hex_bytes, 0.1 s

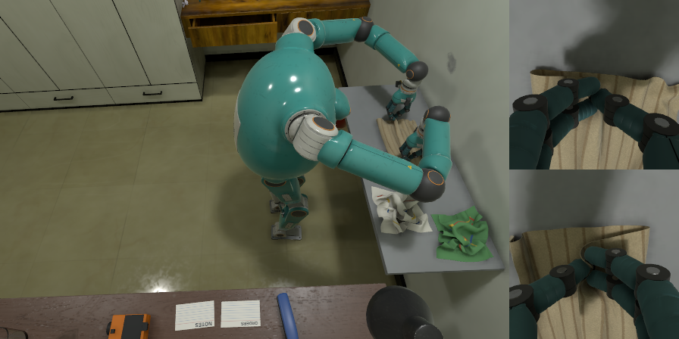R 564 970 646, 0 100 0, -100 0 -2, 0, tips 0 -12 144, 12 0 146, -12 0 145. L 566 968 863, 0 100 -2, 100 0 3, 0, tips 0 6 145, 12 -3 146, -12 -4 147. Base. Camera 1840, -4 85 53, 100 5 0

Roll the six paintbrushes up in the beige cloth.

8007FA810800800800FF08008008008008008008008008007FF7FD81C800800800FFF800800800800800800800800800800800800
